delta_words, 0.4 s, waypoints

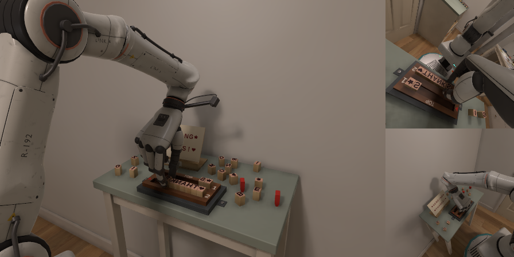R -82 365 625, 0 100 3, -50 3 -86, 6, tips 22 47 176, 22 85 178, 10 64 89, -14 61 80, -31 60 72. Base. Camera 1238, -1 33 94, 100 3 0

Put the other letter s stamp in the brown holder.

R right 2 down 4 away 1 tipnear 2 tipleft 1 close 6t501510497i502491497m500500500r500500500l501500500 B500500500
